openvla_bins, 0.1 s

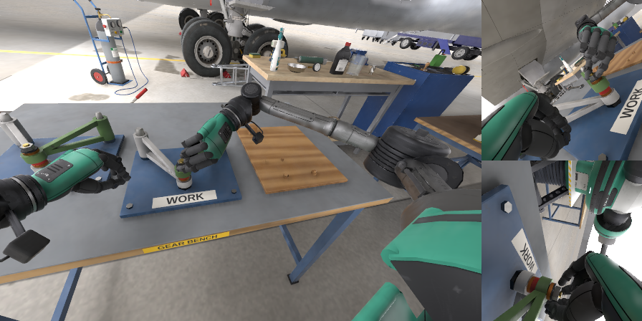R -133 2 423, -90 38 23, 8 65 -75, 16, tips 15 25 124, 15 69 125, 6 43 74, -10 40 66, -21 39 60. L -266 40 404, 14 28 95, -38 90 -21, 0, tips 15 -41 123, 21 -51 125, 4 -50 125, -12 -51 122, -27 -53 110. Base. Head -31 30. Camera 372, 11 -76 -64

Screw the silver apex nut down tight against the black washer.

128 128 128 128 128 128 27 128 130 128 128 126 128 128 128 128 128 128 128 128 128 128 128 128 128 128 128 128 0 128 128 128 128 128 128 128 128 128 128 128 128 128 128 128 128 128 128 128 128
